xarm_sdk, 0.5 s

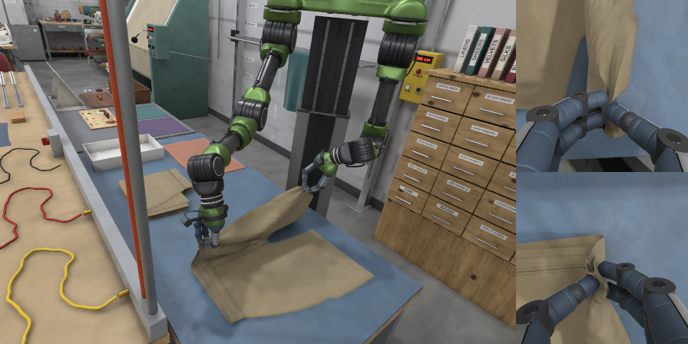R 728 -265 133, -13 -23 -96, -59 -76 26, 0, tips 0 -11 144, 12 5 147, -12 5 146. L 403 -6 187, 17 -43 -89, -57 -78 27, 0, tips 0 11 143, 12 -3 145, -12 -3 145. Base. Camera 1359 -1 737, -86 -17 -47, -24 97 8
right.set_servo_cartesian([727.9, -264.6, 133.4, 164.7, -2.0, -37.1])
right.set_gripper_position(0)
right.move_thumb(0.0, -10.5, 143.8)
right.move_index(11.5, 4.8, 147.1)
right.move_middle(-11.5, 5.3, 146.1)
left.set_servo_cartesian([402.6, -6.0, 187.1, 162.9, -22.1, -29.7])
left.set_gripper_position(0)
left.move_thumb(0.0, 10.6, 143.2)
left.move_index(11.5, -3.3, 144.8)
left.move_middle(-11.5, -2.8, 144.5)
base.move(0.0, 0.0, 0.0)

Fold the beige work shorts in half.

right.set_servo_cartesian([722.3, -271.7, 133.2, 164.7, -2.0, -37.1])
right.move_thumb(0.0, 10.7, 132.7)
right.move_index(11.5, -15.3, 136.5)
right.move_middle(-11.5, -12.3, 137.2)
left.set_servo_cartesian([396.4, -13.2, 187.0, 162.9, -22.1, -29.7])
left.move_thumb(0.0, -9.1, 132.7)
left.move_index(11.5, 11.7, 136.9)
left.move_middle(-11.5, 11.3, 136.9)
base.move(5.0, 5.8, 0.0)
